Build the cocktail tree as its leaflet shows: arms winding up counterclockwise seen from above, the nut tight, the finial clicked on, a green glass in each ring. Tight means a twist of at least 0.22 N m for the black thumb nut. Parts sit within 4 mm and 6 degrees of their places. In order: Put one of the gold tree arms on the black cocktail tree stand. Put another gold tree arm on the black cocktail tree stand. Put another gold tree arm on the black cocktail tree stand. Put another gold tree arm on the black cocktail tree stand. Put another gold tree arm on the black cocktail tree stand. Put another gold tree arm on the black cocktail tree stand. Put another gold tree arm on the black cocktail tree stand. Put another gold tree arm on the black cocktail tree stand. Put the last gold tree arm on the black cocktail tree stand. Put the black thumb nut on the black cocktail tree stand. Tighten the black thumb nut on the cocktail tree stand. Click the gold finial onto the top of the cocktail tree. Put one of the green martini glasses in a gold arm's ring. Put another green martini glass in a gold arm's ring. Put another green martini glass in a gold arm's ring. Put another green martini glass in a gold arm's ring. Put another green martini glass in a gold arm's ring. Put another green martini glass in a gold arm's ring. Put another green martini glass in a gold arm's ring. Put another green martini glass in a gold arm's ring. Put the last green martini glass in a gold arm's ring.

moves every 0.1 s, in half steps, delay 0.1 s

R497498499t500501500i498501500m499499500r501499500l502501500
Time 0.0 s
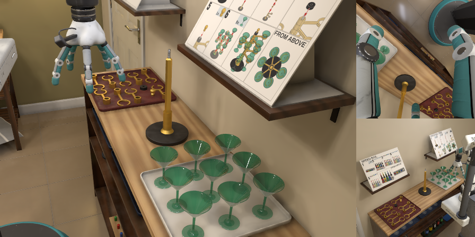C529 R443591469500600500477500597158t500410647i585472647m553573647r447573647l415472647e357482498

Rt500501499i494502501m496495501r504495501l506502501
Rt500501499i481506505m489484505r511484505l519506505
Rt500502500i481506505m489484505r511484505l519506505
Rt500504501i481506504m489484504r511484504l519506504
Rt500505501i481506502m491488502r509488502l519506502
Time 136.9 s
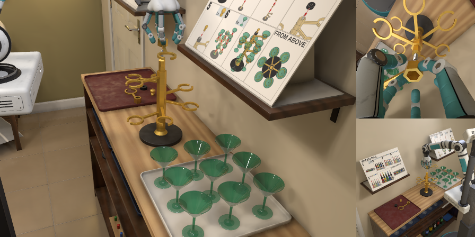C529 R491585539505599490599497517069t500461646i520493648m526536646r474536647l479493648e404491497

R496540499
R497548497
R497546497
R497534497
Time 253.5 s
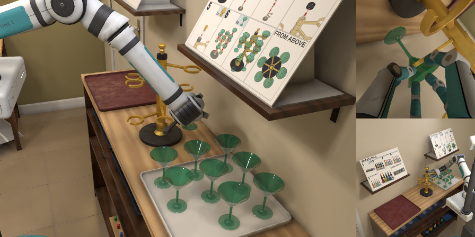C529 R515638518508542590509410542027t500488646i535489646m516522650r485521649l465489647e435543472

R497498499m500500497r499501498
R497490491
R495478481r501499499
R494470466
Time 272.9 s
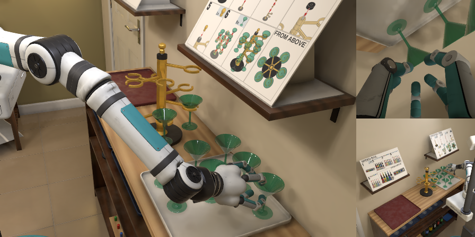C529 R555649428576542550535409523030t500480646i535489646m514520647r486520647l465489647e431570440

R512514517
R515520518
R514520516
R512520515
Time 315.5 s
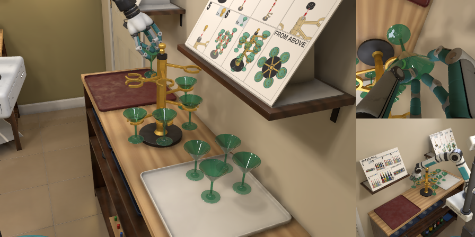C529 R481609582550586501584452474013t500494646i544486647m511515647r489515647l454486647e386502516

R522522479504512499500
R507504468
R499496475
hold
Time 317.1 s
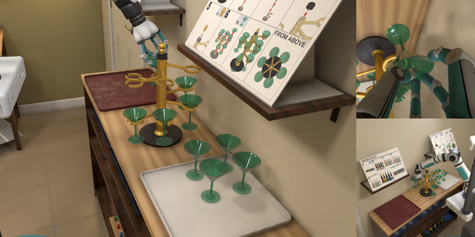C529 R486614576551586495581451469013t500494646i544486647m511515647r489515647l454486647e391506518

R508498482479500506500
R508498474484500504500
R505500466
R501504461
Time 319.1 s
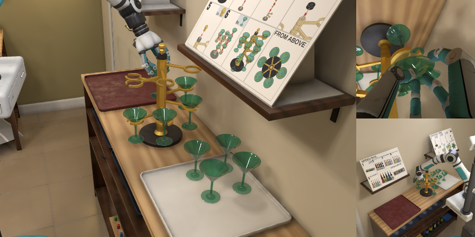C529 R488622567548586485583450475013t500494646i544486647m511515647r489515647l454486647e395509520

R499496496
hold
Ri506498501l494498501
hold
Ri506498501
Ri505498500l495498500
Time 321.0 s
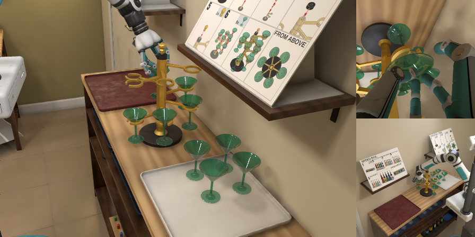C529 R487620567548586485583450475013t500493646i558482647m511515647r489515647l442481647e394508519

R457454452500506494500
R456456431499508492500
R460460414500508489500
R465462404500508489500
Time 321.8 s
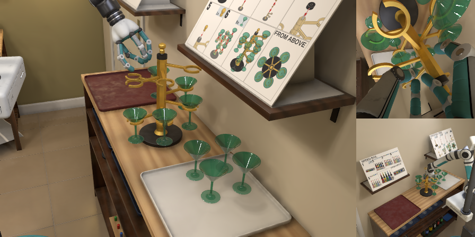C529 R472603536557580480573440467013t500493646i558482647m511515647r489515647l442481647e372493497

R506484394499504492500
R514490393498504494500
R521496394498506494500
R528502396498506494500
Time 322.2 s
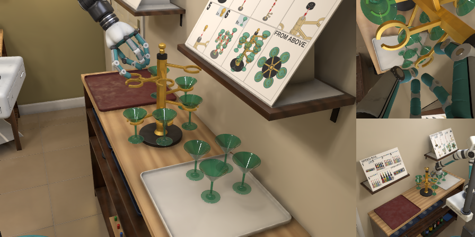C529 R474600513561576478568435466013t500493646i558482647m511515647r489515647l442481647e364490488

R533510397499506496500
R538520401499506498500
R545530407498508501500
R552538415498508501500
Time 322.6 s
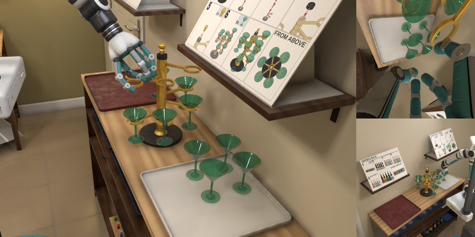C529 R481602491562574475565433463013t500493646i558482647m511515647r489515647l442481647e366490486

R560546425500508500500
R563556434498510501500
R567562444496510501500
R570566453496508499500
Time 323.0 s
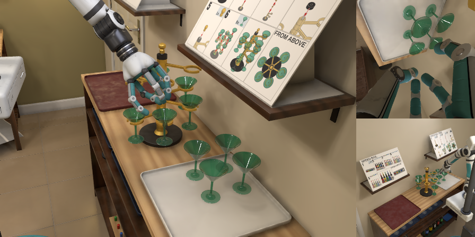C529 R493613474559575470563434459013t500494646i558482647m511515647r489515647l442481647e383494486

R571568461496508499500
R569568468495508498500
R569566473495508498500
R565564474495506498500
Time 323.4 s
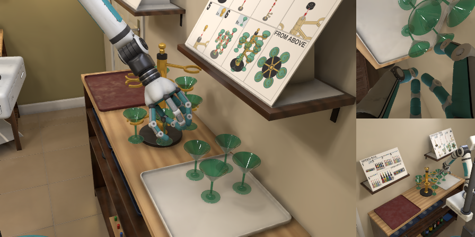C529 R509628464557574464561433458013t500494646i558482647m511515647r489515647l442481647e405505485

R561558476495506498500
R555550476
R548536478497502499500
R537518480499502498500
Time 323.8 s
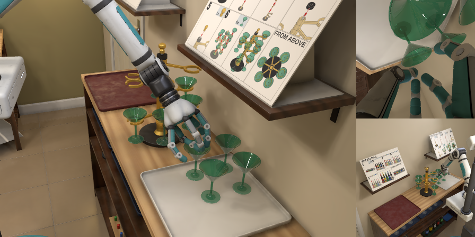C529 R522641458555573459559431457013t500494646i558482647m511515647r489515647l442481647e420518483

R524506485
R510502492
hold
hold
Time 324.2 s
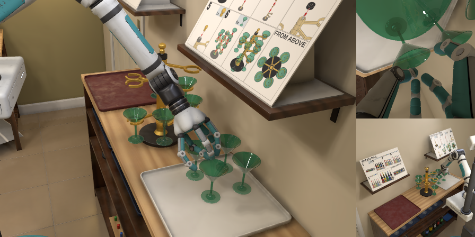C529 R528644455555572459558431457013t500494646i558482647m511515647r489515647l442481647e424523482

hold
hold
R499498503
R497500503
hold
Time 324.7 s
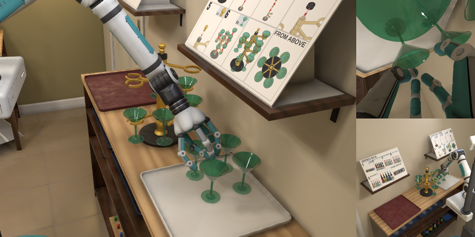C529 R528644455556572459558431457013t500494646i558482647m511515647r489515647l442481647e424523482

hold
hold
R508506493501500504500
R518514485505500507500
R520520480507500508500
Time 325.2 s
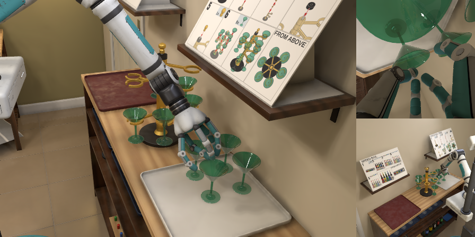C529 R529645455555573459559432457013t500494646i558482647m511515647r489515647l442481647e424524482

R518520481508500510500
R516520486508500510500
R512516491508500510500
R505508496
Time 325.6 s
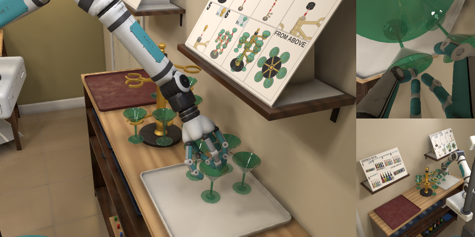C529 R533650451549579463563439453013t500494646i558482647m511515647r489515647l442481647e428530479

hold
hold
hold
R497498499
Ri494502500l506502500
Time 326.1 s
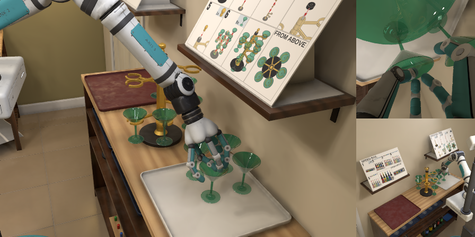C529 R534651451547581465565441452013t500494646i558482647m511515647r489515647l442481647e429531478

hold
Ri494502500l506502500
Ri494502500l505502500
Ri494502500l505501500
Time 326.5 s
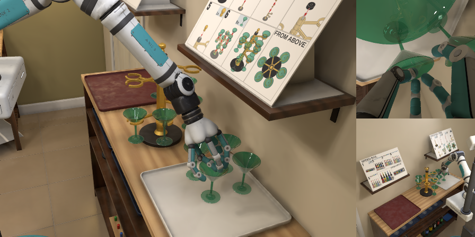C529 R534651451547581465565441452013t500494646i553483647m511515647r489515647l447483647e429531478

Ri494501500l505501500
Ri495501500l504501500
Ri495501500l504502500
Ri495502500l504502500
Ri494502499l504502500
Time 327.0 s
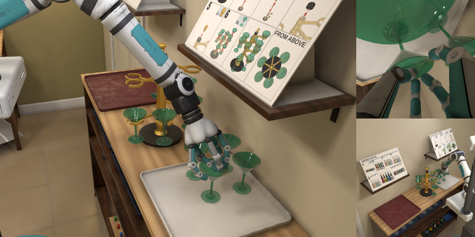C529 R534651451547581465565441452013t500494646i546485647m511515647r489515647l453485647e429531478

hold
Ri494502499
Ri494501499
hold
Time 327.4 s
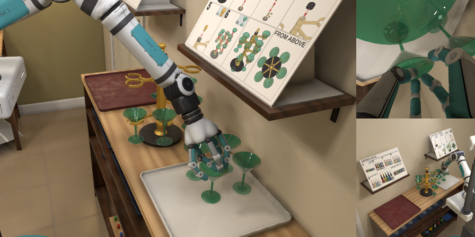C529 R534651451547581465565441452013t500494646i544486647m511515647r489515647l452485647e429531478

Ri494500499
hold
R497496499
hold
hold
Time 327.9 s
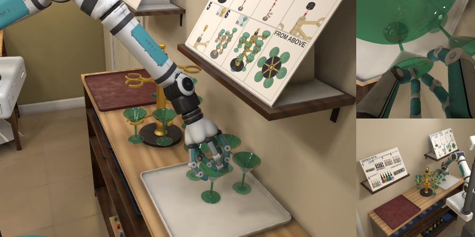C529 R534651451547581465565441452013t500494646i543485647m511515647r489515647l452486647e429531478

hold
R492488496
R485480493
R470480488
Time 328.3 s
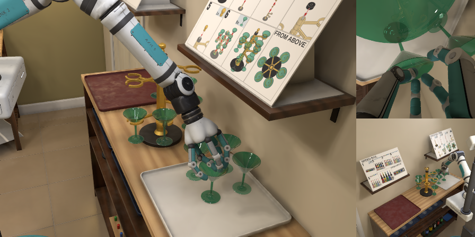C529 R533650450547581465565441452013t500494646i543485647m511515647r489515647l452486647e429530478

R460486483
R462490484
R471492489
R483496495
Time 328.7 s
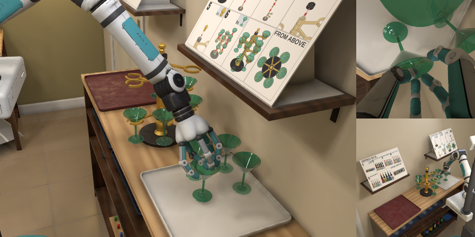C529 R526647447547581465565441452013t500494646i543485647m511515647r489515647l452486647e424525476

R493498498
hold
hold
R484488508
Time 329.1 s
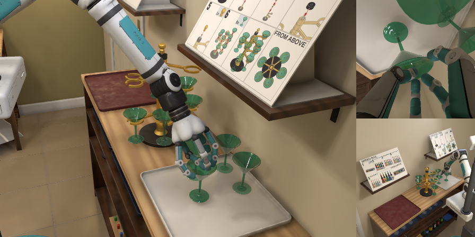C529 R525647447547581465565441452013t500494646i543485647m511515647r489515647l452486647e423523476

R468478518
R450466533
R437458542
R430452547
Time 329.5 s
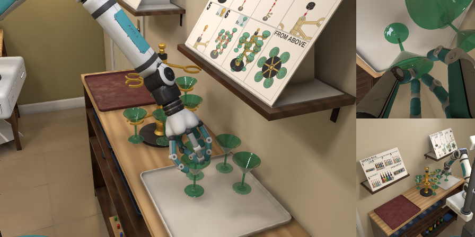C529 R519643451547581465565441452013t500494646i543485647m511515647r489515647l452486647e419518478

R429454549501500502500
R429454549
R429454549
R429454551
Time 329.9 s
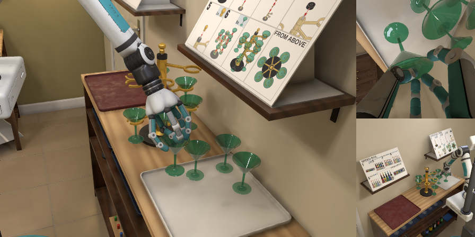C529 R504633462547581465565441452013t500494646i543485647m511515647r489515647l452486647e406506483

R429454551
R430454553
R431456555
R431456557
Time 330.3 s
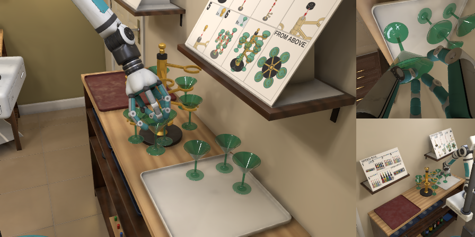C529 R488623474547581465565441452013t500494646i543485647m511515647r489515647l452486647e390497487

R433458556
R435460560
R438460563
R439462567
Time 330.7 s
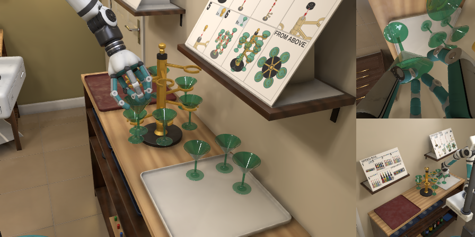C529 R474614487547581465565441452013t500494646i543485647m511515647r489515647l452486647e374492489

R440464569
R444468574
R449472576
R453478581
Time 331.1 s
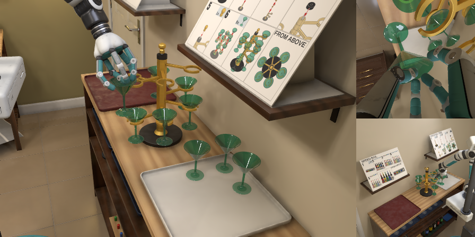C529 R461606502547581465565441452013t500494646i543485647m511515647r489515647l452486647e363490488

R459484585
R466494589503500503500
R471500591505500507500
R476506592505500509500
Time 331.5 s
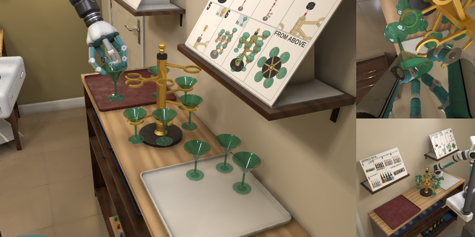C529 R452603521547581465565441452013t500494646i543485647m511515647r489515647l452486647e362490490

R480512592505500507500
R485514588505500507500
R489514581507500508500
R497512567506498506500
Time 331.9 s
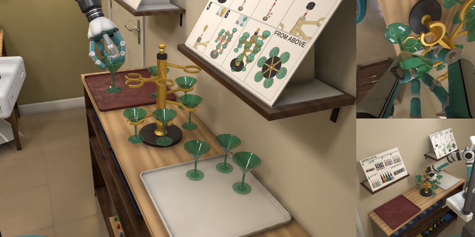C529 R448605542543584467568446450013t500494646i543485647m511515647r489515647l452486647e368492499

R506508551506498504500
R519504523
R526500497
R517498489
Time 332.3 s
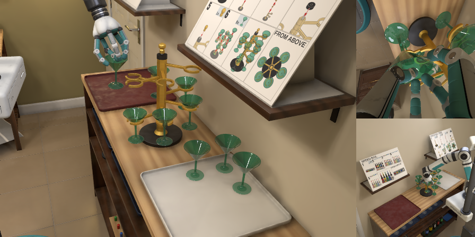C529 R450608553540587470570450449013t500494646i543485647m511515647r489515647l452486647e373495506

hold
hold
hold
hold
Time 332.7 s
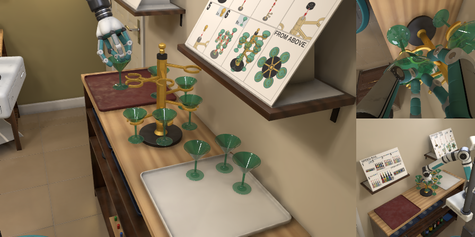C529 R452608552540587471570450448013t500494646i543485647m511515647r489515647l452486647e373495506

hold
R501498496
R500498494
hold
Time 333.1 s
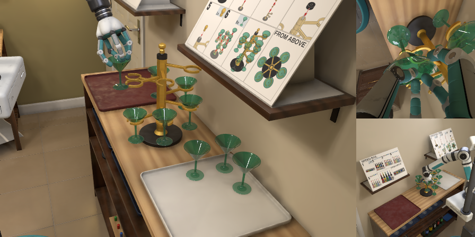C529 R452608552540587471570450449013t500494646i543485647m511515647r489515647l452486647e373495506

hold
hold
R514498497
R531498493498502501500
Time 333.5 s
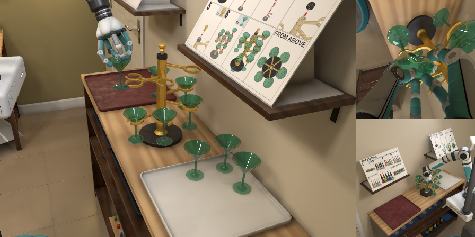C529 R452608552540587471570450448013t500494646i543485647m511515647r489515647l452486647e373495506

R538498488
R538500486
R539504484
R536508483
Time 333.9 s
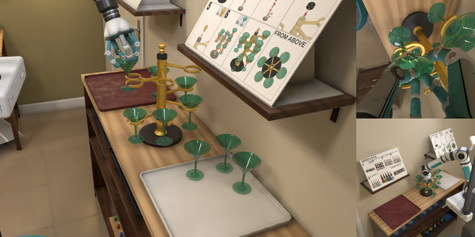C529 R460608550539587469570450448013t500494646i543485647m511515647r489515647l452486647e377496508

R520516491
R503524497
R497516499
R497504497
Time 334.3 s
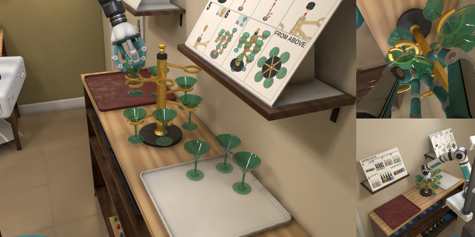C529 R465612548539587469570450448013t500494646i543486647m511515647r489515647l452486647e381498509

hold
hold
R499504498
R499510498
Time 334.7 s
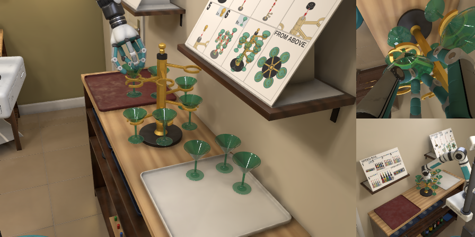C529 R465613548540587469570450448013t500494646i543486647m511515647r489515647l452486647e381498510

R499514496502500499500
R497512497
hold
hold
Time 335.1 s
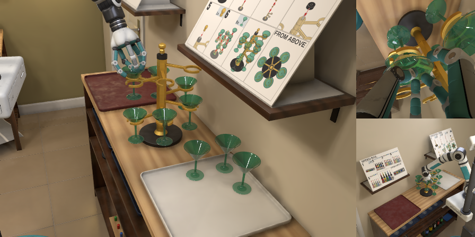C529 R465616548540587470569450448013t500494646i542486647m511515647r489515647l452486647e383499511

R499498496
hold
Ri505498501l494498501
Ri506498501
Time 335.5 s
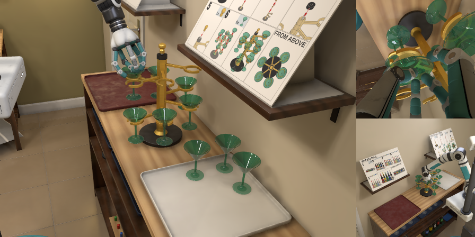C529 R465616548540587470569450448013t500494646i542486647m511515647r489515647l452486647e383499511

hold
Ri506499501l496498500
Ri504499500l497498499
Ri504499500
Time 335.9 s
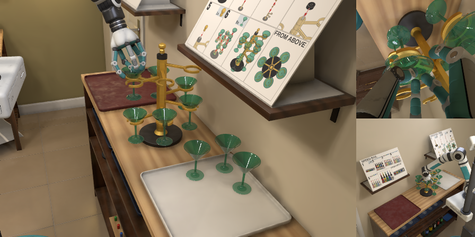C529 R465616548540587470569450448013t500494646i548484648m511515647r489515647l447484648e383499511

Ri503499499l498499499
Ri503499499l497499499
Ri503499499
Ri504499500
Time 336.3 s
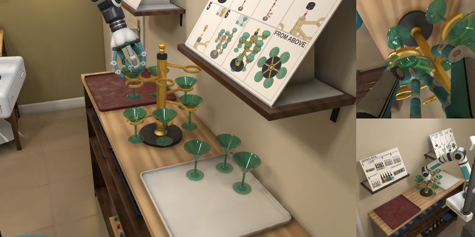C529 R465616548540587470569450448013t500494646i553482647m511515647r489515647l443482647e383499511

Ri504499500
Ri504499500
Ri503499499
R497496499
R494484500
R491470499500498500500
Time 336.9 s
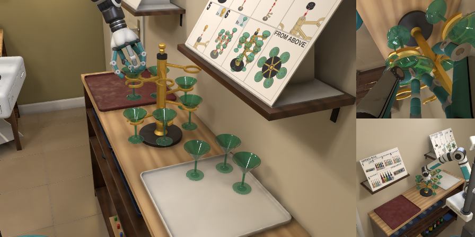C529 R465616548540587470569450448013t500494646i558481647m511515647r489515647l442481647e382499511

R489460481501492504500
R491458457501484508500
R504464428502476510500
R516476409503472509500
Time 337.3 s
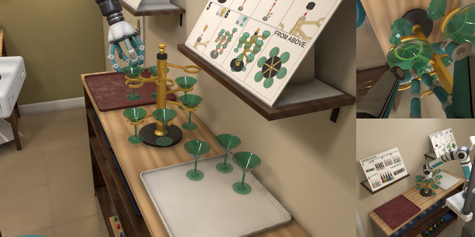C529 R463609545539588473574452453013t500493646i558481647m511515647r489515647l442481647e377495504

R525484399503470509500
R529490398502470510500
R531496399502470510500
R532502401501470508500
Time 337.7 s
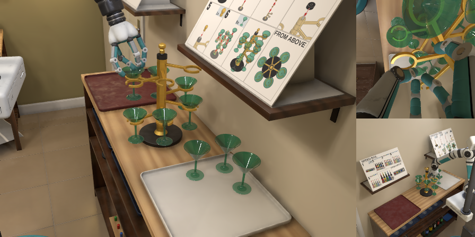C529 R468605524537591484586460470013t500493646i558481647m511515647r489515647l442481647e371492492

R535508402500470506500
R538512405499472504500
R543516412501472504500
R549520418501472504500
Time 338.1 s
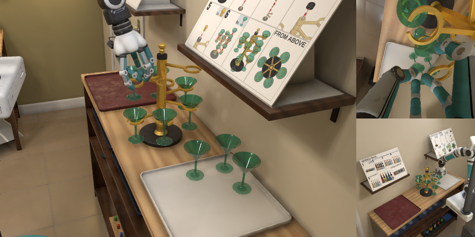C529 R476607503534594493593465489013t500493646i558481647m511515647r489515647l442481647e372491488

R557526424503474501500
R566530431504474499500
R573532437504474499500
R577534442505474496500
